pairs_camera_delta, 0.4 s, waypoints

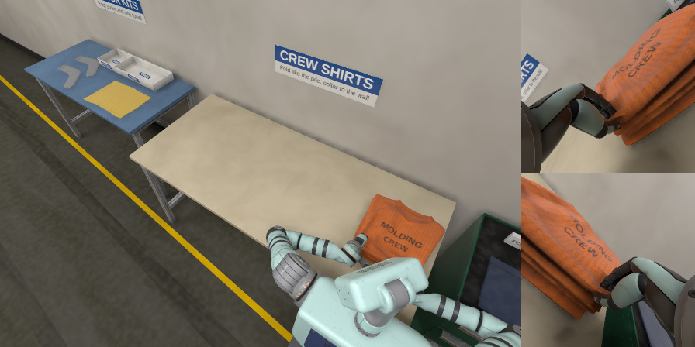R 619 410 1237, 23 39 89, 55 -81 21, 14, tips 15 24 105, 17 49 106, 3 52 106. L 443 312 1326, 23 39 89, -55 81 -21, 12, tips 11 -26 104, 18 -49 105, 3 -52 106. Base. Camera 1317, -3 -64 -77

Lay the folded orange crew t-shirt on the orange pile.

R: position x=+1 y=-2 z=-1 rotation rx=-7.0 ry=-3.9 rz=+3.5 grip=+18 thumb thumb_x=-2 thumb_y=-7 thumb_z=+0 index index_x=+0 index_y=+13 index_z=+0 middle middle_x=+0 middle_y=+10 middle_z=-1 | L: position x=+1 y=-1 z=-1 rotation rx=-7.0 ry=-3.9 rz=+3.6 grip=+19 thumb thumb_x=+1 thumb_y=+8 thumb_z=+0 index index_x=+0 index_y=-12 index_z=+0 middle middle_x=+0 middle_y=-9 middle_z=-1 | base forward=+0 left=+0 turn_left=+0.0
